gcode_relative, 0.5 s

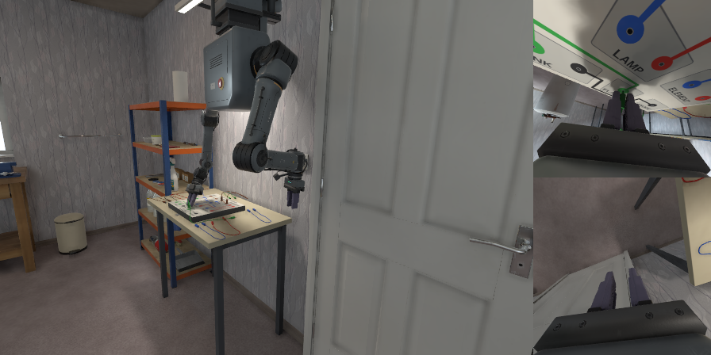R 218 -118 989, -4 3 -100, 4 100 3, 25. L -79 509 864, -47 -42 -78, 66 -75 0, 11. Base. Camera -493 -1053 1355, 51 84 -20, 85 -52 2

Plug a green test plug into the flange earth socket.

T2 G91 G1 X2.5 Y-2.0 Z-8.0 A0.7 B-0.7 C-0.2 S0.4
